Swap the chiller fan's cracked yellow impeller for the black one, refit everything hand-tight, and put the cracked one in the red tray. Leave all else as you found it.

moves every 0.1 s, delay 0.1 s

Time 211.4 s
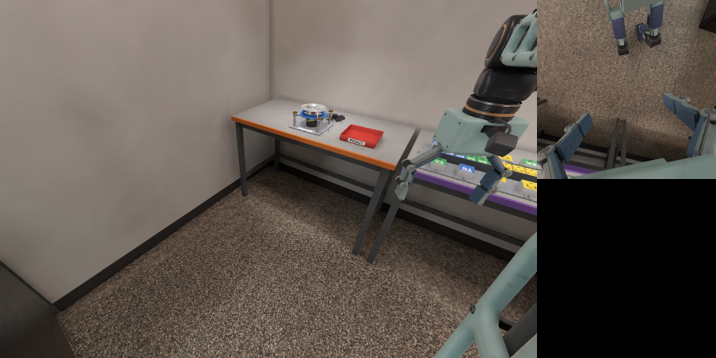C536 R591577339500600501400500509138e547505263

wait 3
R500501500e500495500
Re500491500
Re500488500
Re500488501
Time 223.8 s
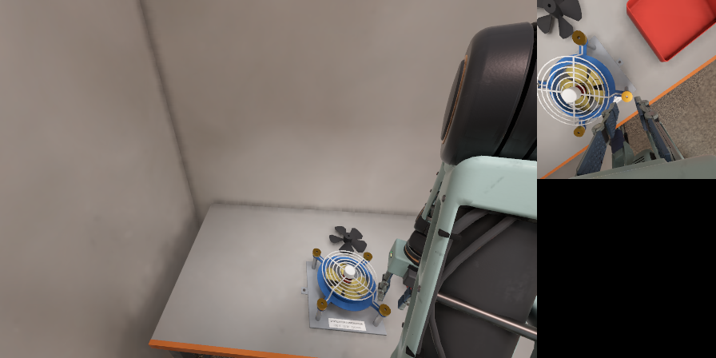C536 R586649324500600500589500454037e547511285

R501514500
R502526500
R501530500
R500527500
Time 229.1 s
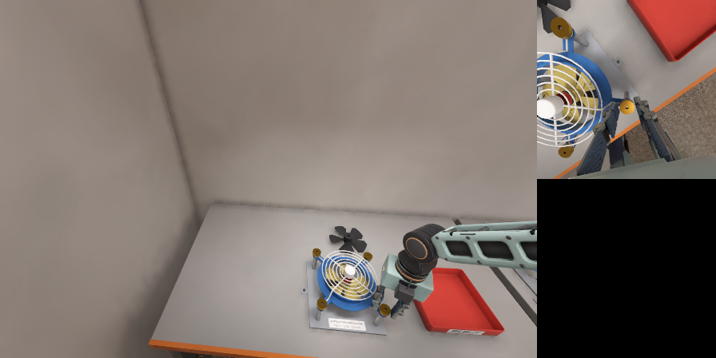C536 R586664324500600500588500453035e604531265

R500500500500558500500
R500500500500559500500
R500500499500560500500e482488512
R500500499500559500500
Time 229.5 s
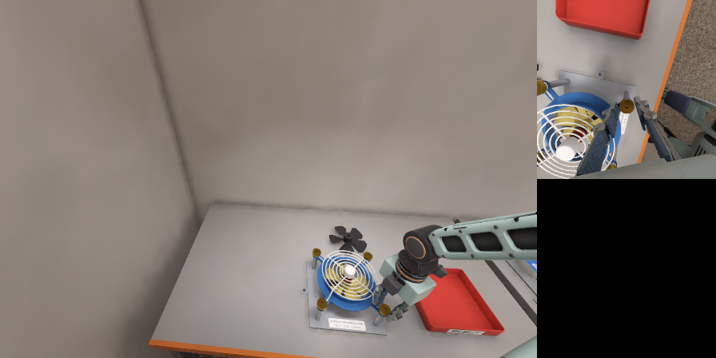C536 R586664324500600500528500404035e595525270

R501500499500559500500
R500500500500560500500
R500500500499560500500
R500499500499559500500
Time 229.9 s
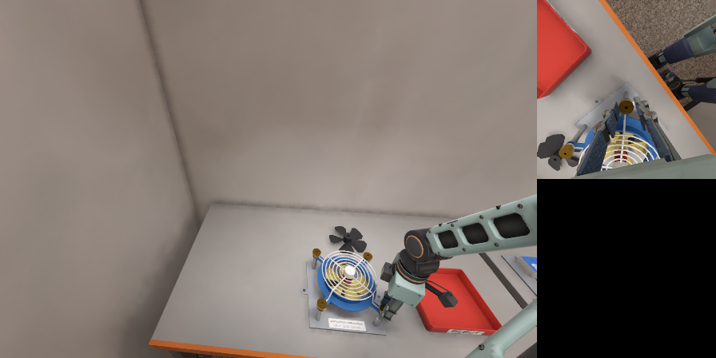C536 R586664324500600500442500418035e587521275

R500499501500560499500e483494510
R500500500500559499500
R500500499500559500500
R500500500500559500500
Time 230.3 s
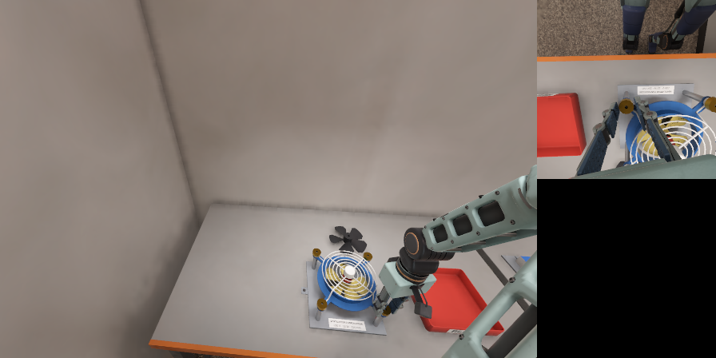C536 R586664324500600500400500494035e580518280

R500500500500559500500
R500500501500559500500
R500500500499559500500
R500500500499560499500
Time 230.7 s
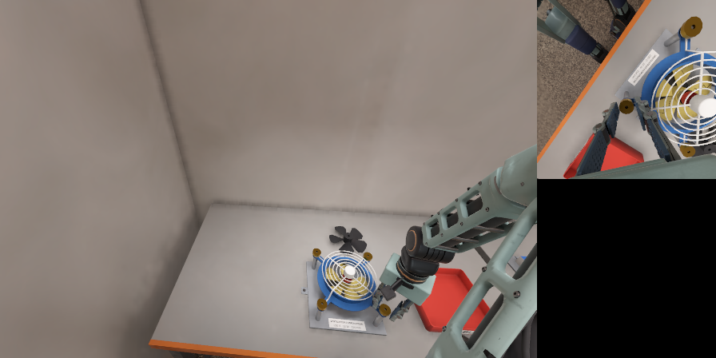C536 R586664324500600500433500574035e573517285

R500500500500560499500
R500500500500559499500e488499506
R500500500500559500500
R500500500500559500500
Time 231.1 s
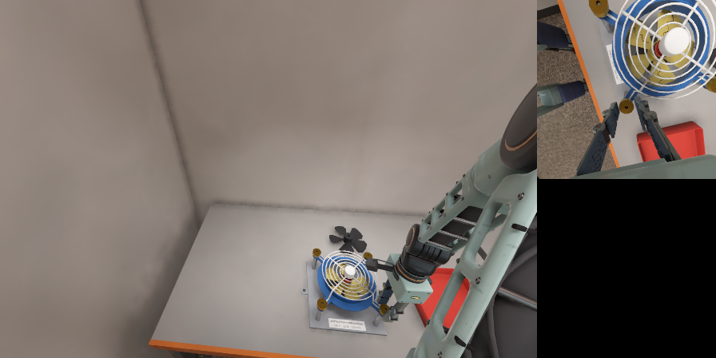C536 R586664324500600500517500599035e566516289

R500500500500559499500
R500500500500559499500
R499500500500559500500
R500500499500559500500
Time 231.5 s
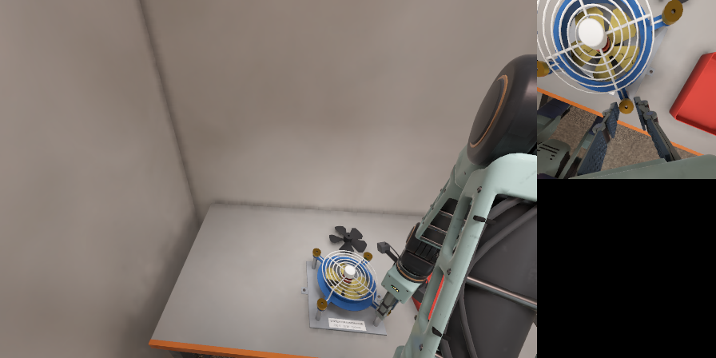C536 R586664324500600500588500548035e560516292

R500500500500559499500
R500500500500555499485e487502509
R500500500500534500500
R500500499500512500500
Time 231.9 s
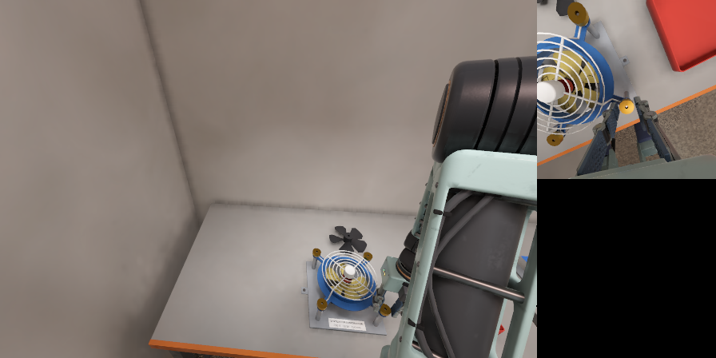C536 R586664324500600500593500464035e554517296

R500500500
hold
R500500500499500500492
R500500500499496500500
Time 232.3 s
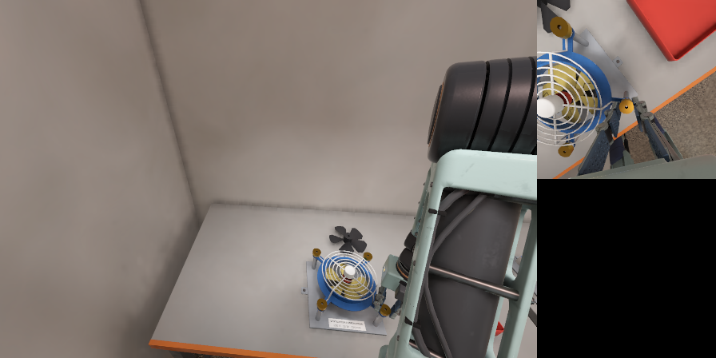C536 R586664324500600500589500454027e553517297

R500500500500475500500
R500500500500452500500
R500500500500442500500
R500500500500441501500
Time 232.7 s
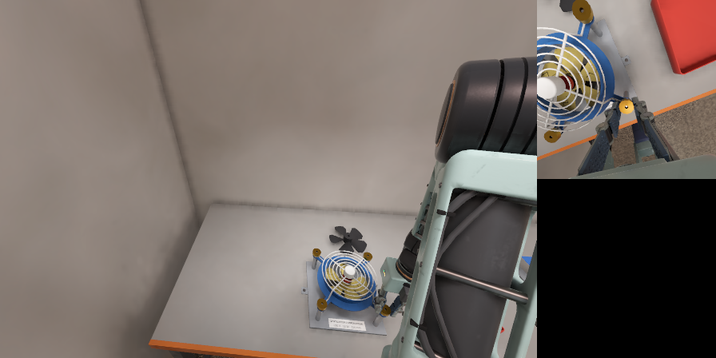C536 R586664324500600500599500490027e555517295

R500500500500441501500
R500500500500440501500
R500500500500441501500e517500489
R500500500499441501500
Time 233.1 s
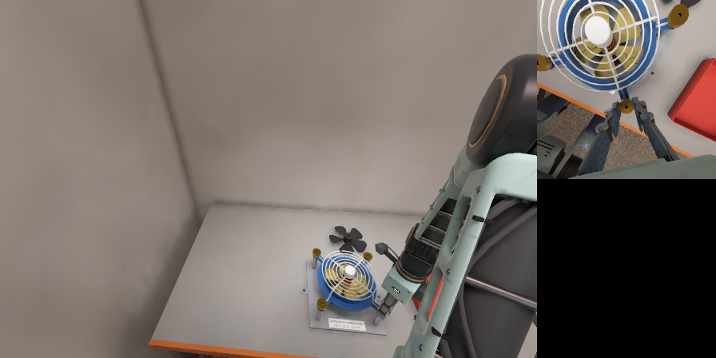C536 R586664324500600500570500571027e561516291

R500500500499441501500
R500500500499441501500
R500500500499440501500e518501490
R500500500499440501500
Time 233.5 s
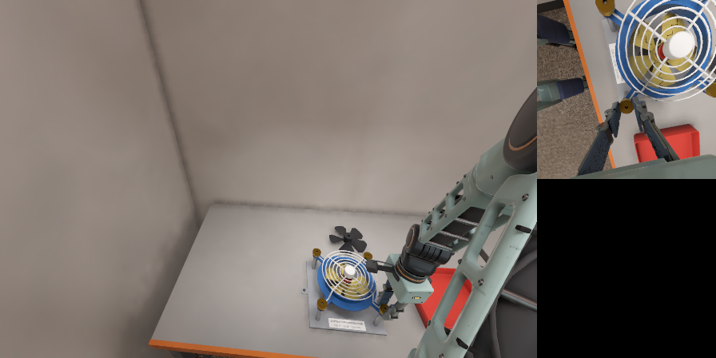C536 R586664324500600500488500599027e567516287

R500500500499441501500
R500500500500441500500
R500500500500441500500
R500500500500441500500
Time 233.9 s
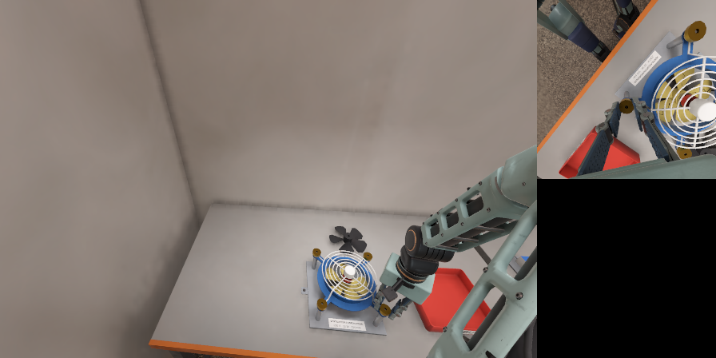C536 R586664324500600500415500553027e574517283

R500500500500440501500e519505488
R500500500500440501500
R500501499500441501500
R500501500500441501500
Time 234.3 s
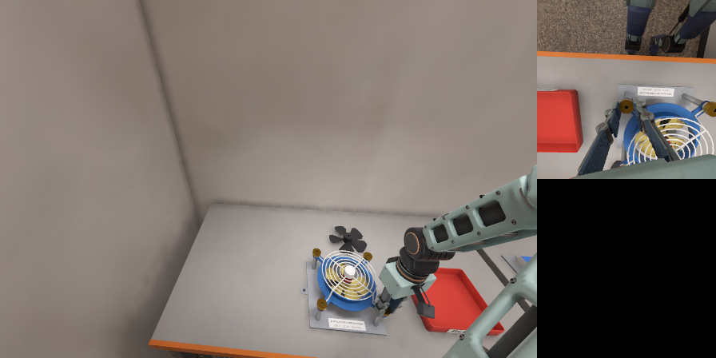C536 R586664324500600500406500467027e581519279

R500501500499440501500e522509487
R500501500499441501500
R500501500500441501500
R500501500500440501500e523512486
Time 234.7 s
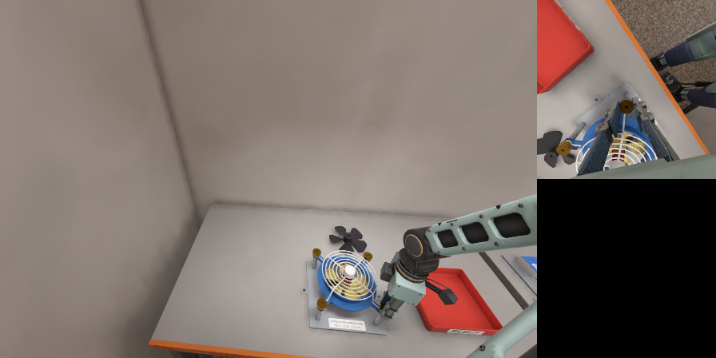C536 R586664324500600500467500406027e589522274

R500501500500441501500
R500501500499440501500
R500501500499440500500e523517486
R500501500500444500500
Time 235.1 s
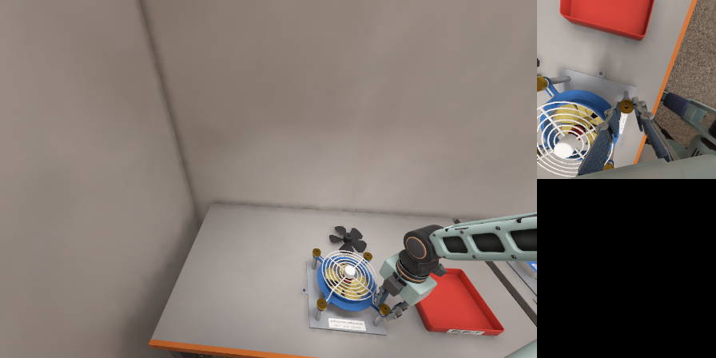C536 R586664324500600500553500415027e598527268

R500501500500465500500
hold
hold
R500501500500500500500
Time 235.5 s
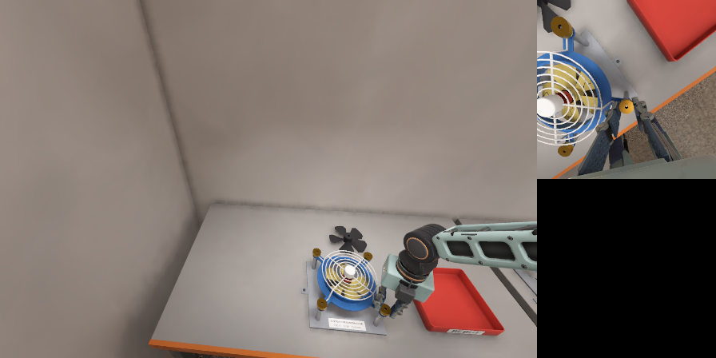C536 R586664324500600500589500455027e604531265

hold
hold
R500501500500501500510
R500501500500501500508
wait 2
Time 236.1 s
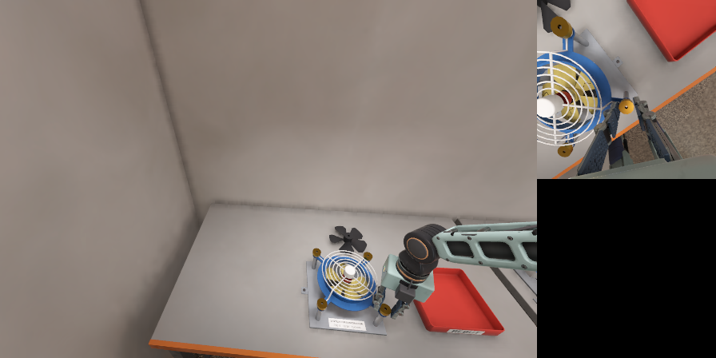C536 R586664324500600500589500455035e604531265

R500500500500504500500
R500500500500525500500
R499500500500547500500
R499499500500558500500
